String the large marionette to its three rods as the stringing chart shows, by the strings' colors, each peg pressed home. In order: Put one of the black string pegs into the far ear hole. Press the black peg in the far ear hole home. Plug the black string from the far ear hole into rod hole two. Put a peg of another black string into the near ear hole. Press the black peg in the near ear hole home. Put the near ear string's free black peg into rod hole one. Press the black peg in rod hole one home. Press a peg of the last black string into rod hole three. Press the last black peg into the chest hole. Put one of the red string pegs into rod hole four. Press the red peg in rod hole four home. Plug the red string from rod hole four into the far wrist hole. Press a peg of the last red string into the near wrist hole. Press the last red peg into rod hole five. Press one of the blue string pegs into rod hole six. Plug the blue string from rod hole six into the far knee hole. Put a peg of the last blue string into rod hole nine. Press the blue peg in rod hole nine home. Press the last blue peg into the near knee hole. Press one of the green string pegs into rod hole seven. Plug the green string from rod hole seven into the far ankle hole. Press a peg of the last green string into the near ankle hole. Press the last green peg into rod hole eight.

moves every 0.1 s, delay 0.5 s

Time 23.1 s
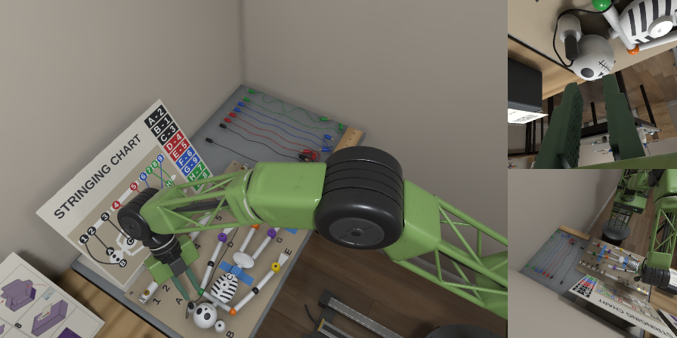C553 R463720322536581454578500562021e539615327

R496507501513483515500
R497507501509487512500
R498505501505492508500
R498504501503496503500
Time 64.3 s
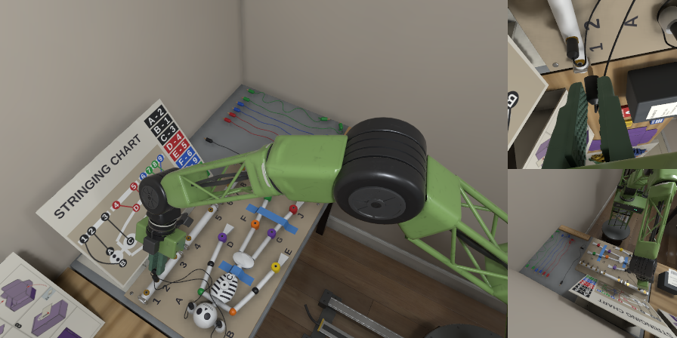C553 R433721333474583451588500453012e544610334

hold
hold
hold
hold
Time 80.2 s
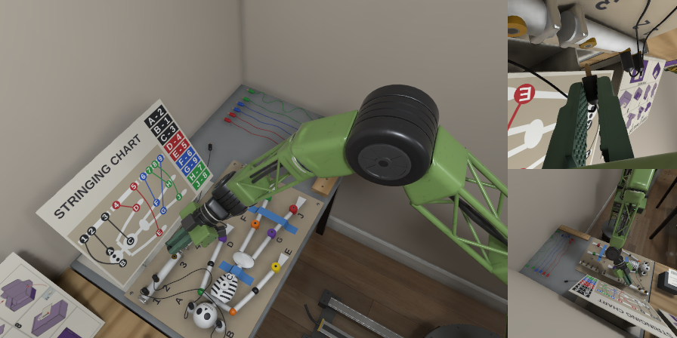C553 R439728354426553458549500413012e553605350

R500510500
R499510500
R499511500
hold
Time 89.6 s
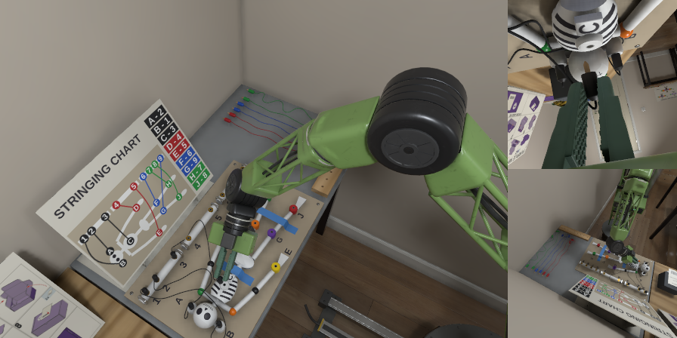C553 R477723331472559424594500465012e560596348

hold
R503503500499500501500
R505505500
R504507501
R502508500
R501509500
R501509499
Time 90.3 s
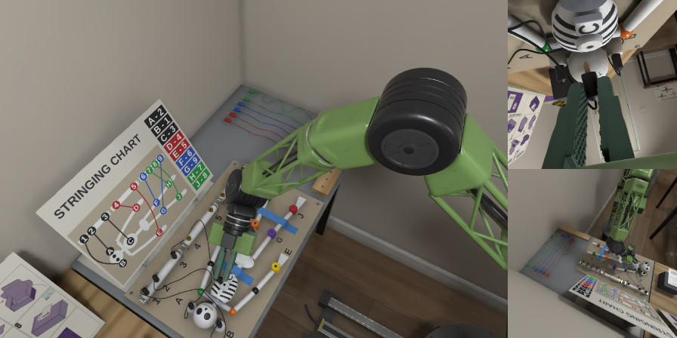C553 R477723331472559424594500465012e560596349

R500509500
R500509499
R500509499
R500509499
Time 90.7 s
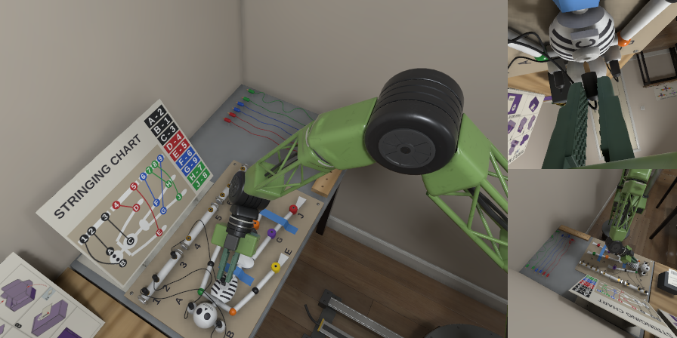C553 R478726331471558424594500465012e559598350

R500507499
hold
R500504499
R500502500
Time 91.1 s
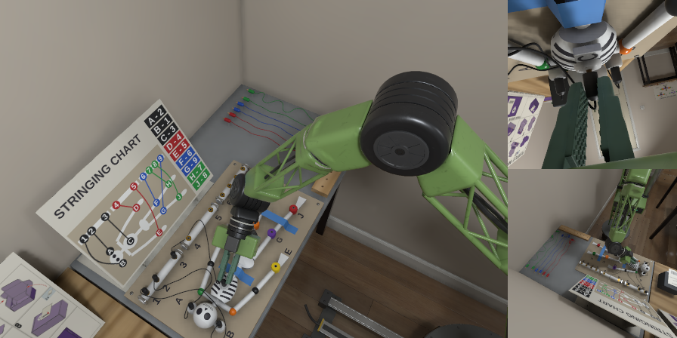C553 R478729331471558424594500465012e558599351

R500501500
hold
hold
R500501500500500499510
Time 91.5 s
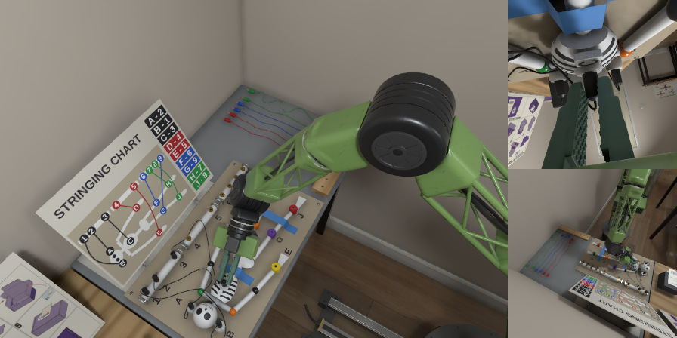C553 R478729331471557423594500465012e558600351

R500501500500500499509
hold
hold
hold
hold
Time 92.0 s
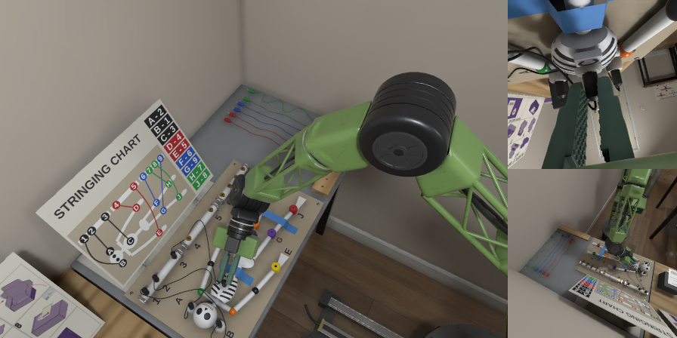C553 R478729331471558424594500465012e558599351

R502495506501500500500
R506490514502500500500
R513486527506500498500
R520486539510500496500
R527489550516500494500
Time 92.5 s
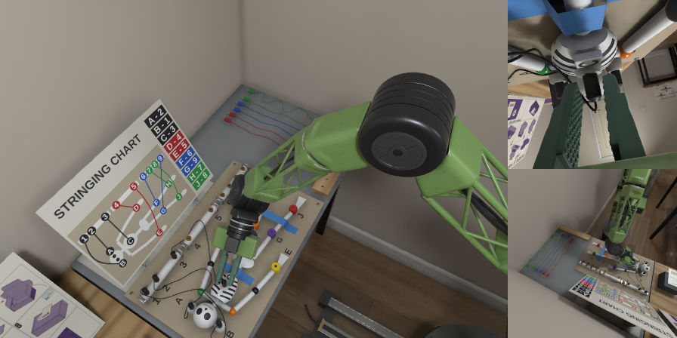C553 R478729331472558424594500465021e558600350

R531496556520500492500
R534499557523499491500
R535501558525499491500
R536499557525500491500
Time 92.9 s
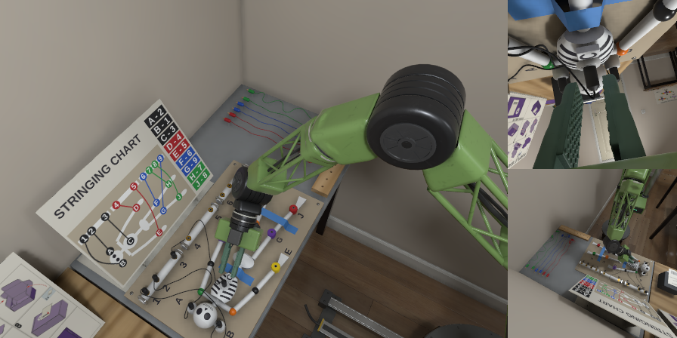C553 R482725340473563428594500465021e565593354

R535496557525500490500
R535494556525499490500
R534494556524499491500
R534495555523500492500
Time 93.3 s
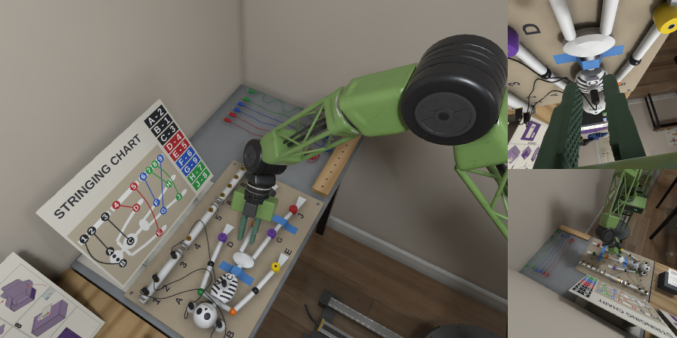C553 R496723364482585450594500465021e576583356

R533497553522500492500
R531499552521499492500
R530503551520499492500
R530507549519500493500
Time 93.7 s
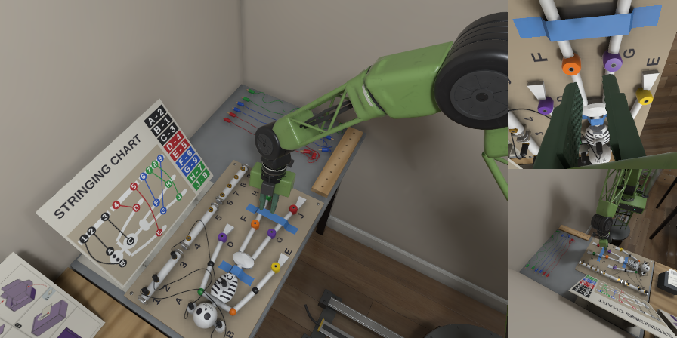C553 R511721389494598483594500466021e584576356

R530511548518500494500
R530513548517500494500
R528515547516499494500
R527517546516499494500
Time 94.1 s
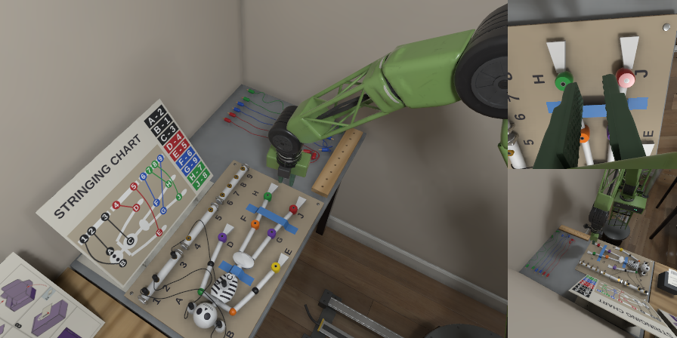C553 R526720412505599514594500466021e588574358

R527522543516500494500
R524524539515500494500
R517522529511500496500
R510517517507500497500
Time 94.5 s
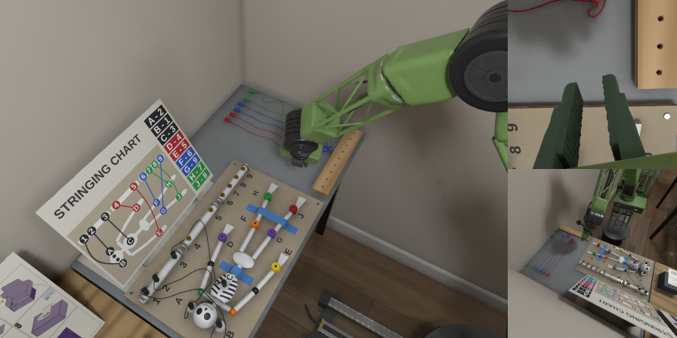C553 R539724433513591538594500466021e588578365

R504510506504500498500
hold
R500501500501500500500
hold
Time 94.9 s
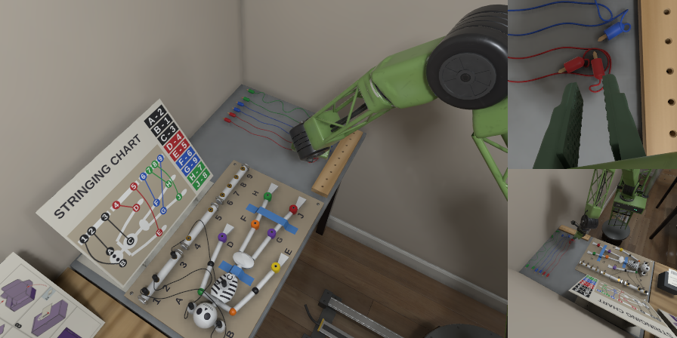C553 R549733451520580557594500467021e585587375

hold
R500505500
R500511500
R500515500
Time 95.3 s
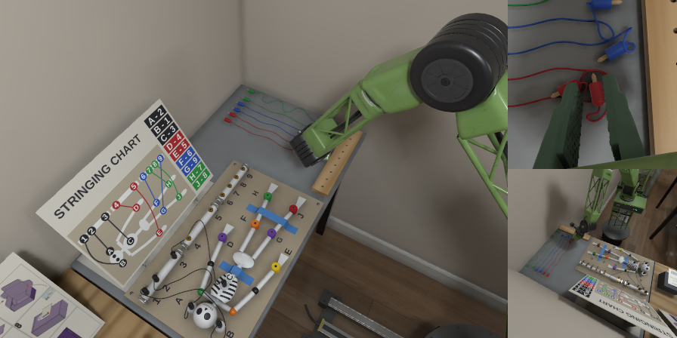C553 R551737454521577560594500467021e583590376

R500513499
R500509499
R500506500
R500503500
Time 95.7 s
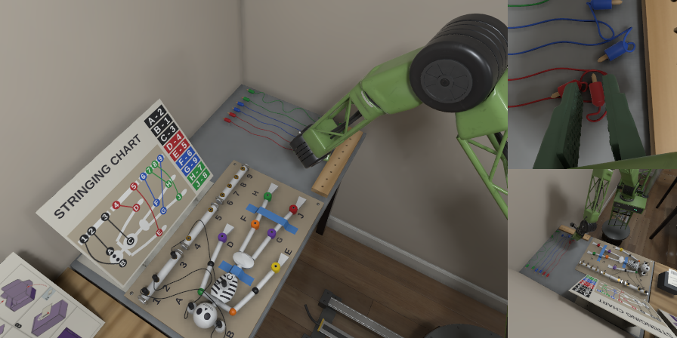C553 R551739454521577561594500467021e582592377

hold
hold
hold
R500501500500500500479
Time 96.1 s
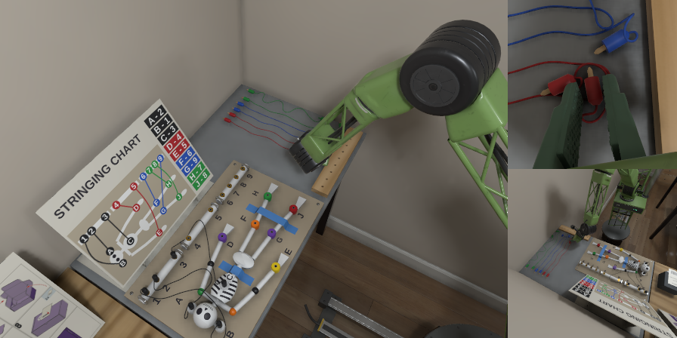C553 R551743454521577561594500467021e580594378

hold
hold
hold
R500500500
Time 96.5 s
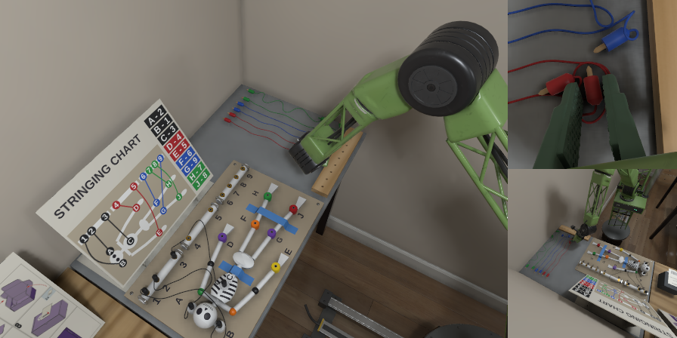C553 R551744454521576561594500467021e580595378

hold
hold
hold
R498493498499500500500
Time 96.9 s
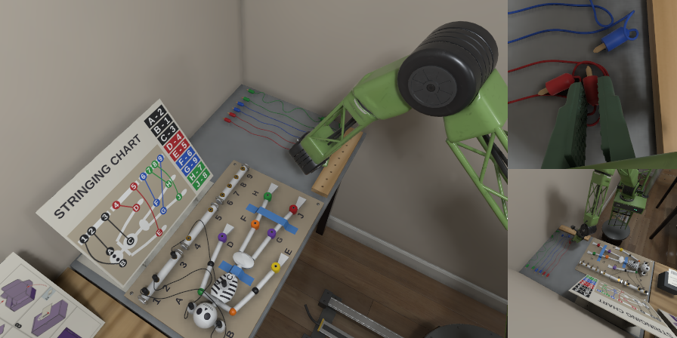C553 R551744454522576561594500467013e580595379

R496485494497501501500
R489475483494503503500
R482471472490504504500
R475471464488504505500
R472475461487505505500
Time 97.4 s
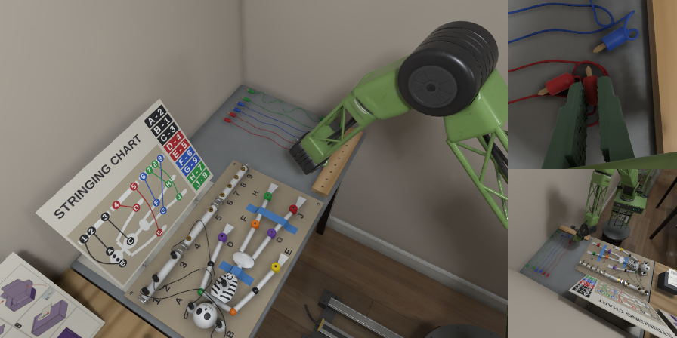C553 R551743453522577560594500467012e581594378

R469479458486506506500
R466480456485506507500
R463483454484506508500
R459484451483507509500
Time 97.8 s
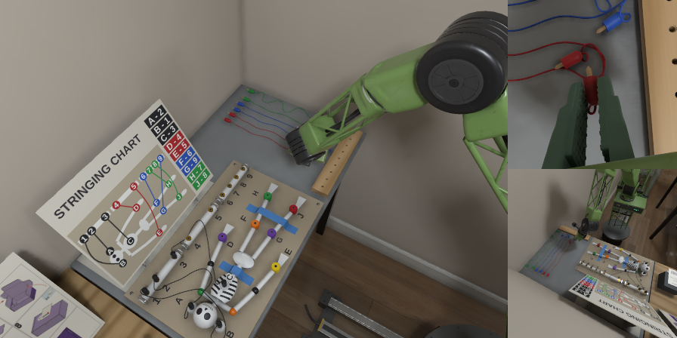C553 R543731442520585549593500462012e584584369

R456486450483507510500
R454489450482507510500
R452492451482507511500
R449494452482507512500
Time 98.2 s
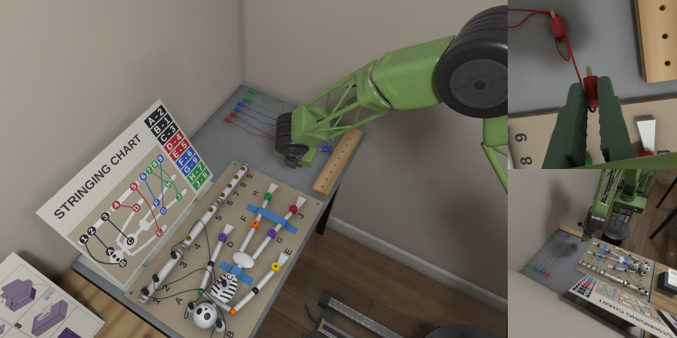C553 R529722423514595528589500454012e585578360

R447496454482508513500
R445499457482508513500
R443502459482508514500
R442504462483508515500
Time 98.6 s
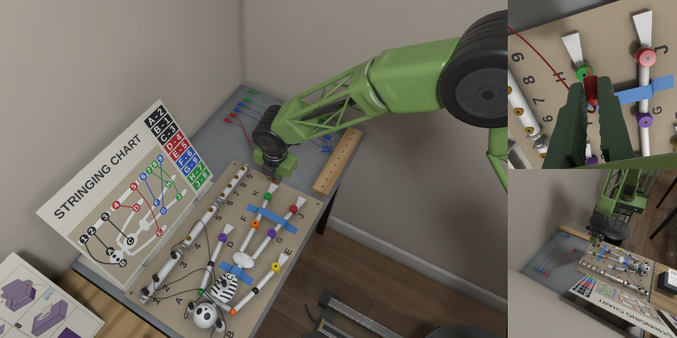C553 R509717401501600503583500445012e582577354

R440506467483508516500
R438509473484508516500
R441515480485508516500
R446519486486508515500
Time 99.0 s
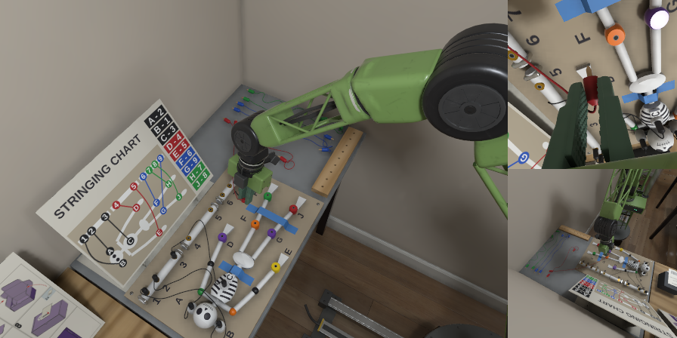C553 R485716382482596478576500435012e575582352

R459520493489507512500
R476519497493504508500
R491513499497502505500
R497507500499501502500
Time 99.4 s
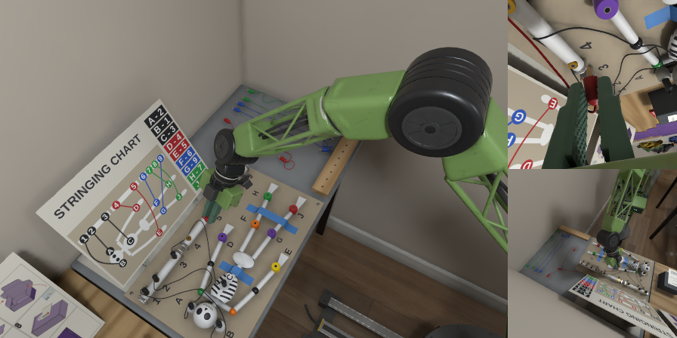C553 R459720370458582461569500427012e564594353

R500502500
hold
hold
hold
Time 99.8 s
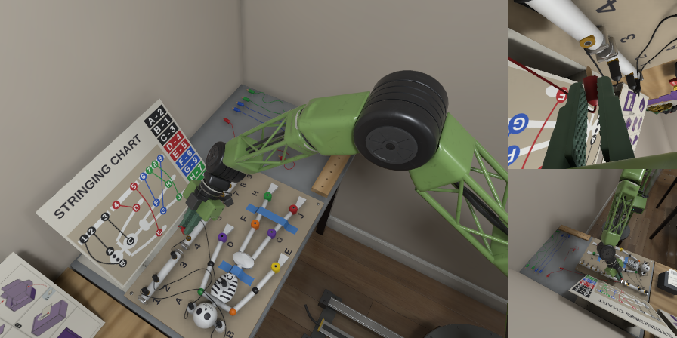C553 R447727367445571455564500423012e558604356

hold
hold
hold
hold
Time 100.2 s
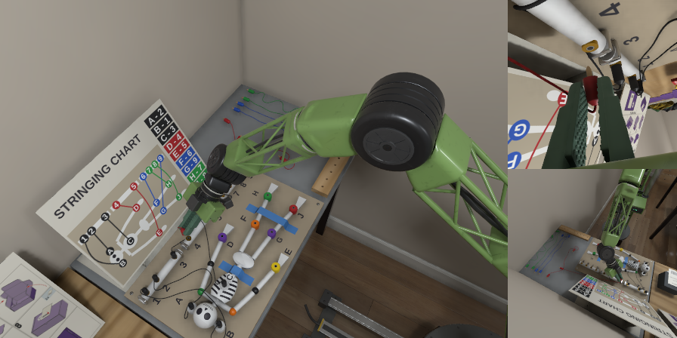C553 R447727367445571455563500423012e557604357

hold
hold
hold
R502501500499500501500
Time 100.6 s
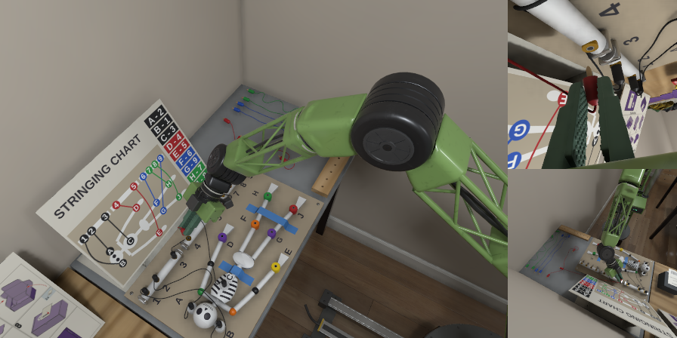C553 R447727367445571455563500423012e557604357

R504502499
R505505500
R503506500
R502508500
R501508499
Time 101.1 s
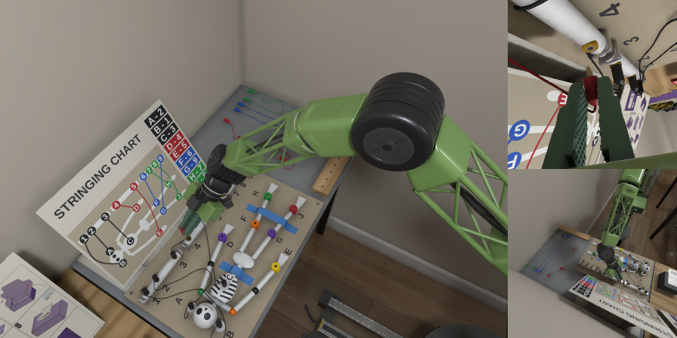C553 R447727367445570455563500423012e557604357

R501509500
R500509500
R500509500500500500500
R500511500
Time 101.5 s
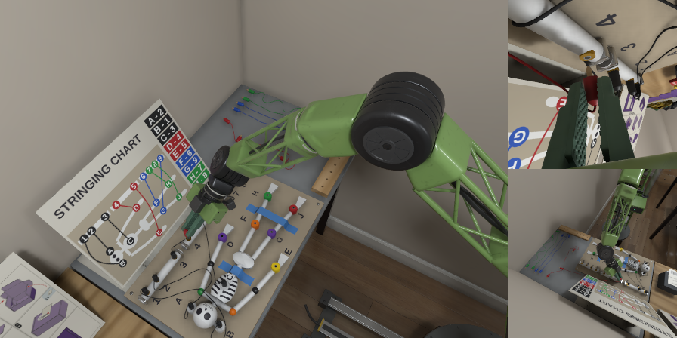C553 R449730367445570455563500423012e557605358

R500512500
R499513499
R499512499
hold
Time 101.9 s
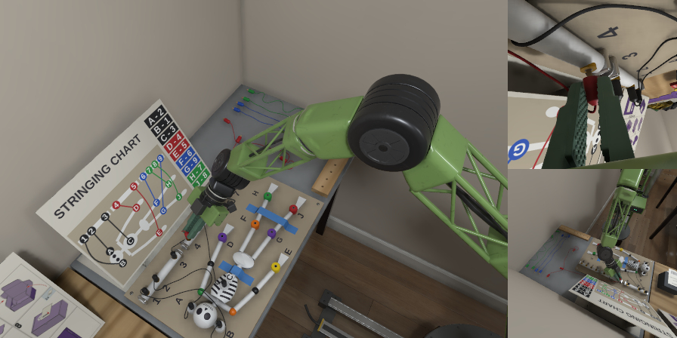C553 R449732367444569454563500423012e556607358

R500506500
R501503500
hold
R501502500
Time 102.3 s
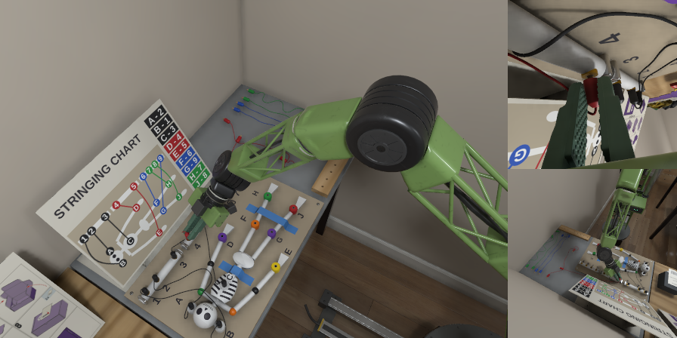C553 R449734367444568454563500423013e556608359

hold
hold
R501502500500500499510
R501502500500500499509
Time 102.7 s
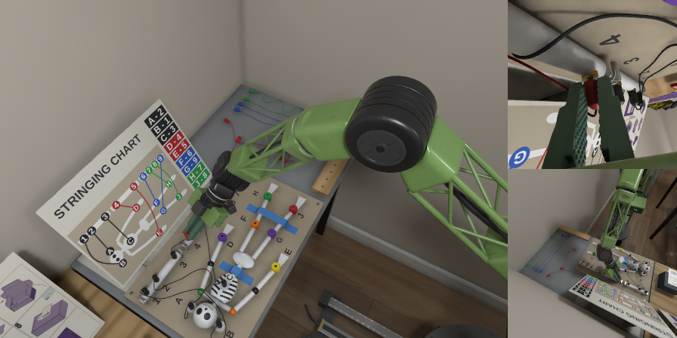C553 R449734367444569454563500423012e556607358

hold
hold
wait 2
R504494504
R509485508502500499500
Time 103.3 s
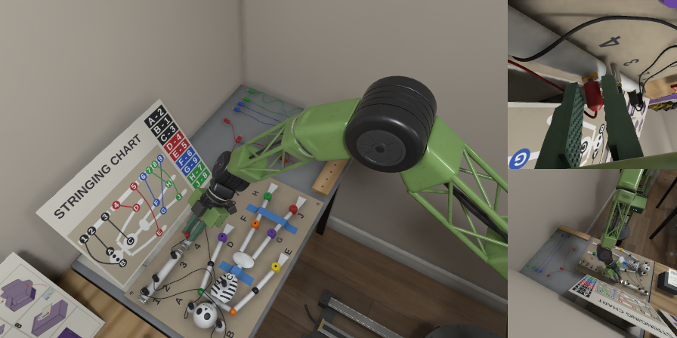C553 R449734367444569454563500423021e556607358

R515473511505499494500
R517467510509497489500
R510473504512497486500
R500484497513497485500
